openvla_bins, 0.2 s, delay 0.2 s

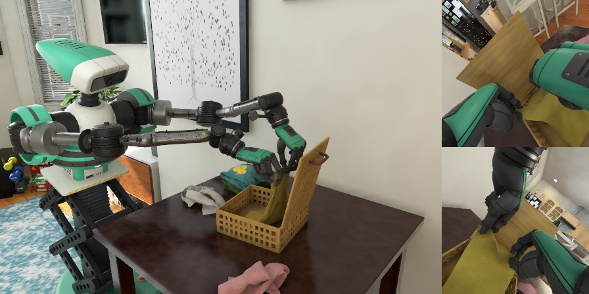R 158 106 1040, 41 91 7, 78 -31 -54, 0, tips 18 42 122, 23 59 125, 6 57 124, -10 43 56, -22 42 51. L 213 67 1107, -4 92 39, -67 -31 67, 0, tips 16 -40 124, 24 -53 125, 6 -53 124, -10 -43 56, -22 -42 51. Camera 1352, -3 -95 -32

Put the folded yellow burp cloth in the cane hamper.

130 135 126 127 124 125 1 128 128 128 128 128 128 128 128 128 128 128 128 128 128 128 130 135 127 126 128 127 0 128 128 128 128 128 128 128 128 128 128 128 128 128 128 128
